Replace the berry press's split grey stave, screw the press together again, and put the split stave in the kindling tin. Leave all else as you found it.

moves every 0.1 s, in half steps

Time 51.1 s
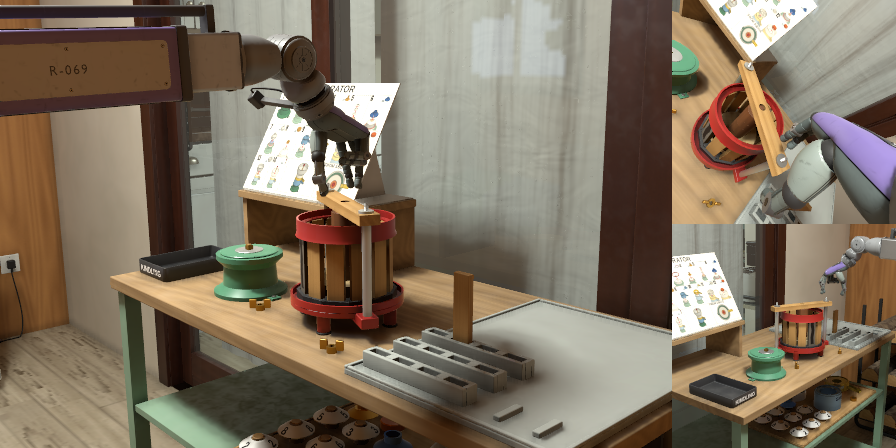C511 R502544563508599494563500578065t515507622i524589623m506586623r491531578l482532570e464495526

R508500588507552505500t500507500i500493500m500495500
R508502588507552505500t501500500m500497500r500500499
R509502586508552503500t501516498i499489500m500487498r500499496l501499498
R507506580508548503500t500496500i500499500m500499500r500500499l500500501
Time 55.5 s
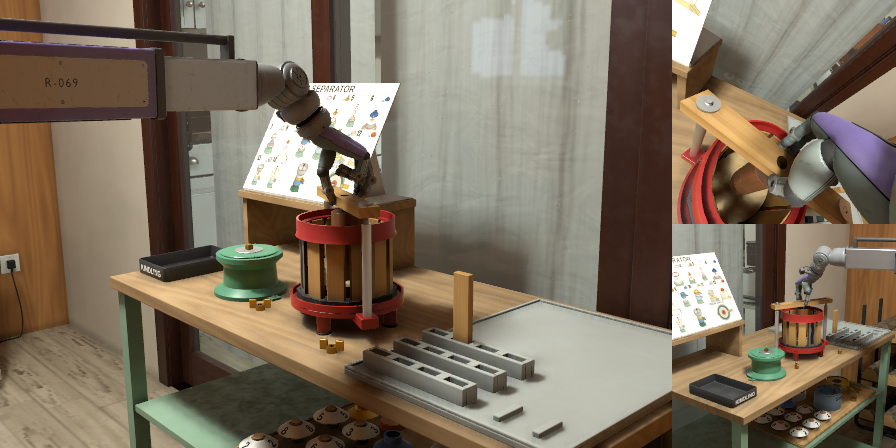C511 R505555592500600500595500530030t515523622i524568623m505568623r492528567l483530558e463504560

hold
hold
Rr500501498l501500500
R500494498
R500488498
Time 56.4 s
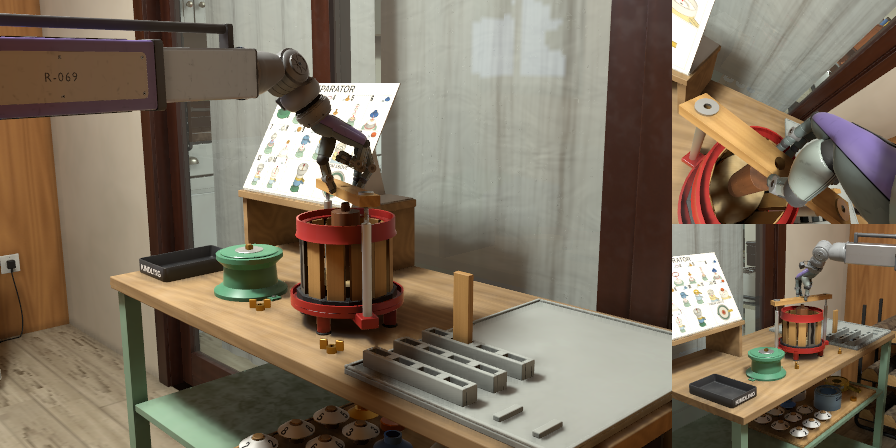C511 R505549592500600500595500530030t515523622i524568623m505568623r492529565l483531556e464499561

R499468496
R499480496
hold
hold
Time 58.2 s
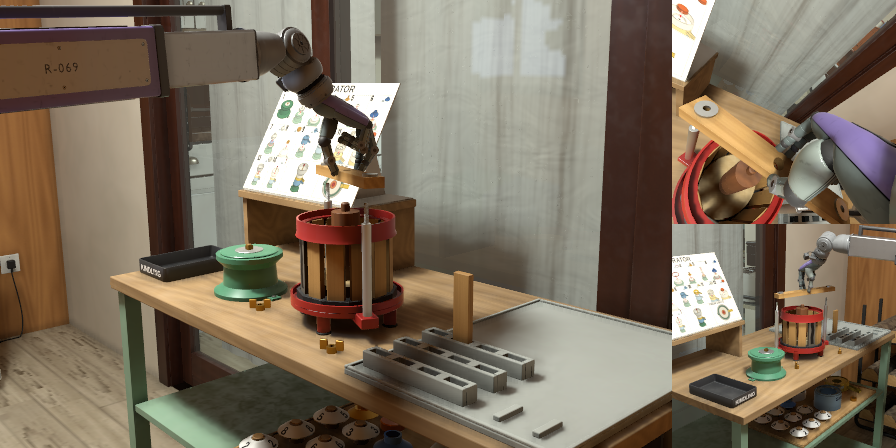C511 R506540587500600500594500533030t515523622i524568623m505568623r492529565l483531556e465492555

R528472401502486500500
R531480389502484500500
R531488387502482500500
R532498383502482498500
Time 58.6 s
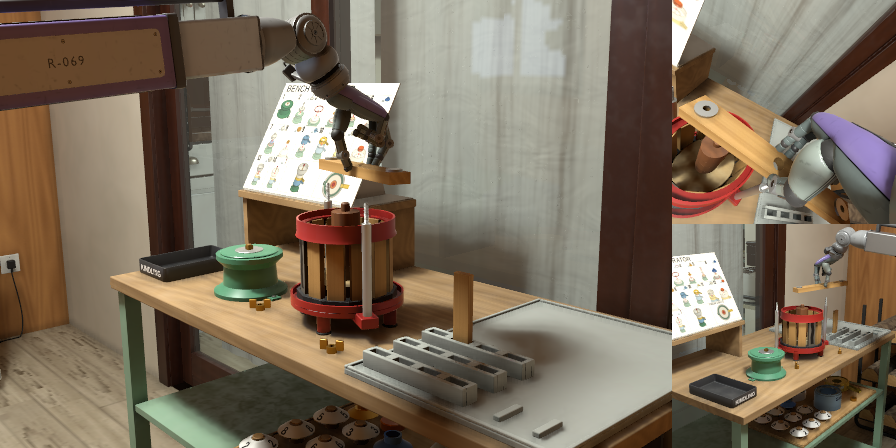C511 R512537567500600502590500543030t515523622i524568623m505568623r492529565l483531556e470489534

R532506385500484500500
R532514385500484500500t502530489i497482495m501484494r499500498
R531520389502484500500
R528534397502484500500
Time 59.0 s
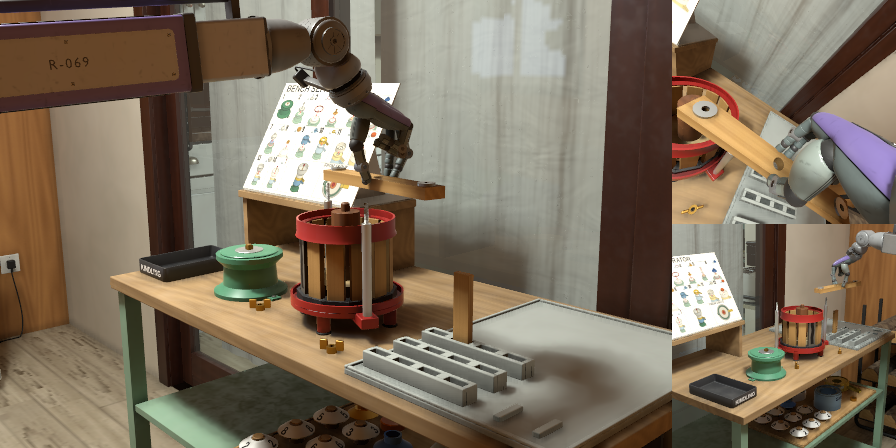C511 R519540545500600503585499553030t514523622i523568623m507568623r492529564l483531556e476491512

R524550408500486500500
R520574424500490500500
R516590438500492500500
R513600449500492500500
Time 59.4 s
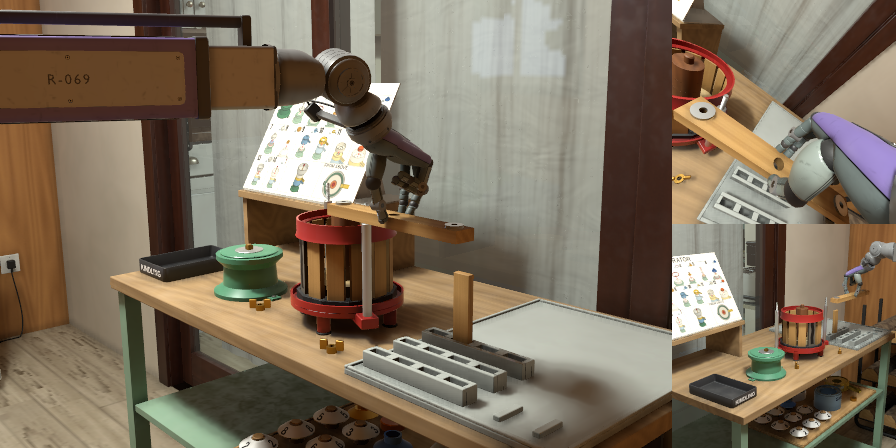C511 R523553529499600504580498560030t514523622i523567623m507568623r492529564l483531556e480503498

R512606455500494500500
R512608457500494500500
R510606459500494500500
R510604459500494500500
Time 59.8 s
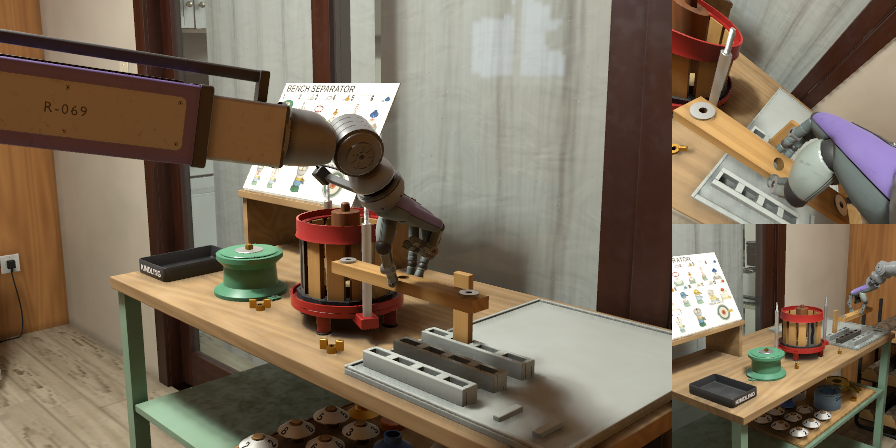C511 R526575521499600504577498564030t514523622i523567623m507568623r492529564l483531556e484521490

R509600463500494500500
R509586467t504531489i498483496
R505570476500498500500
R502548486
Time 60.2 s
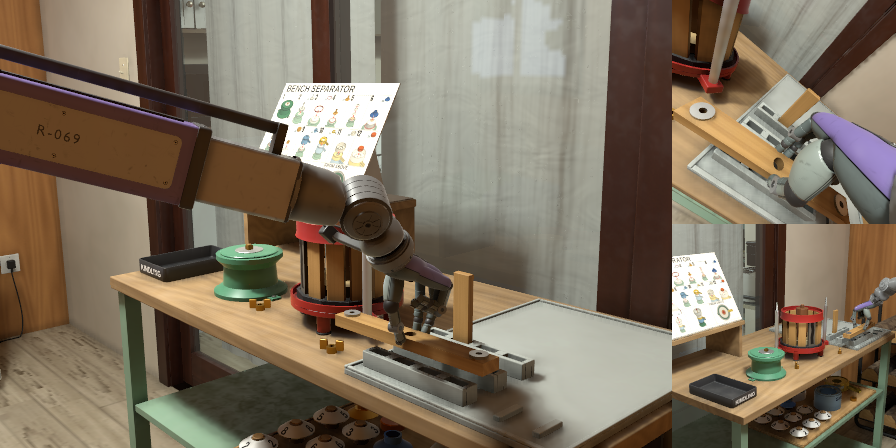C511 R528593515499600504575498566030t514523622i523568623m507568623r492529564l483531556e487536485

R499532494500498500500
R500516498
R500508500
hold
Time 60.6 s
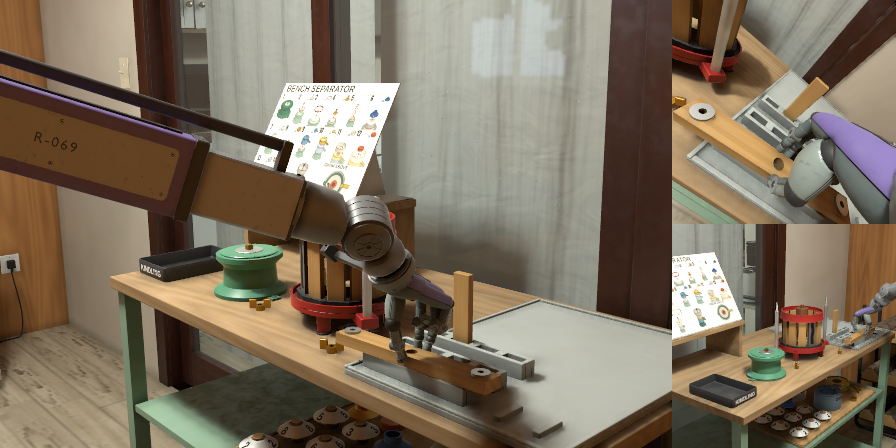C511 R528598514499600504575498567030t514523622i523567623m507568623r492529564l483531556e487540484

R498500500t505531488
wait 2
Rt502516496i499492498m499492497r500500499
Rt499500500i499500500m499500500r500500501l501500500
Rt500499500i500501500m500501500r499500500l499500500
R500498498r500500499l499500500
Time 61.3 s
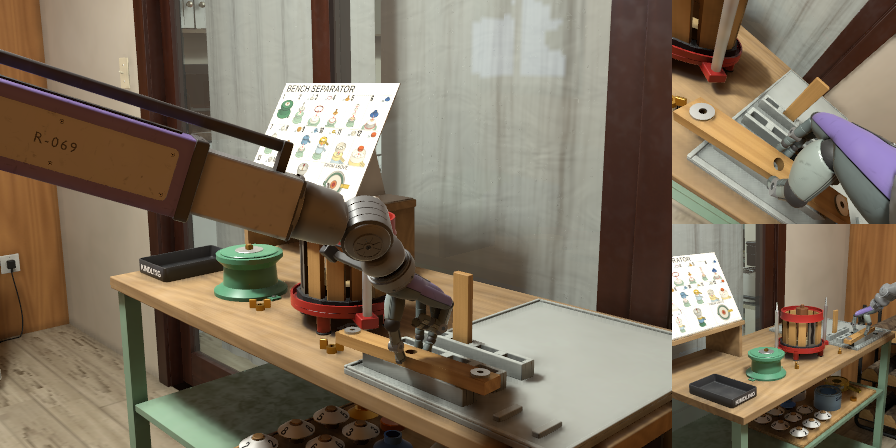C511 R528598514499600504575498567034t514520622i523569623m507570623r492529565l483531556e487540484

R500494498t500500499i500501500m501501500r500500499l501500500
R500488498t500499500l501500500
R498478500t500496500i500505500m500505500r500500501l501500501
R498472500t501494500i500508500m499507500r500501505l500500506
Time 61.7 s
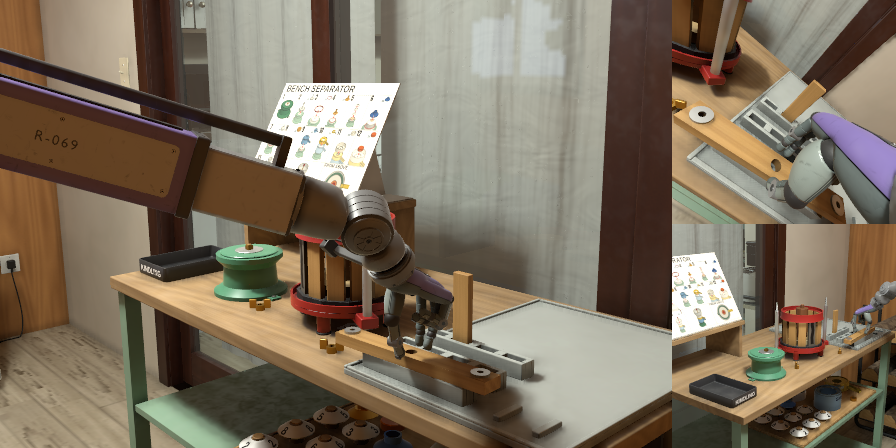C511 R528596514499600504575498567040t514518622i523572623m508573623r492528565l483531556e487539484

R500466500t501493500i500510500m499510500r500501506l500500510
R500468500t501496500l500500506
R500480500t500499500r500501503l499501508
Rr499501503
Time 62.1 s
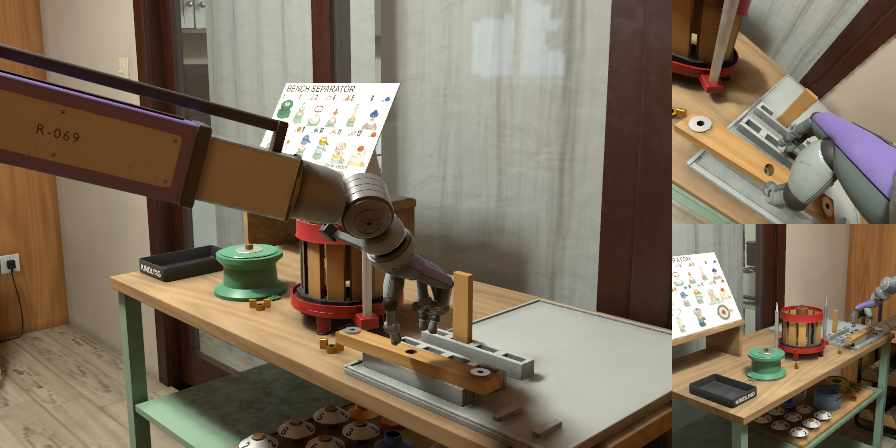C511 R528591514499600504575498567052t515514622i523580623m507581623r492530572l482531566e487534484

R500498498r499501503l500501506
Rr499501503
Rr500501503l501501502
R496492503502498498500t501504500i500501500m500495500l501501502
R492482513503496496500t501507500i500498500m500492500
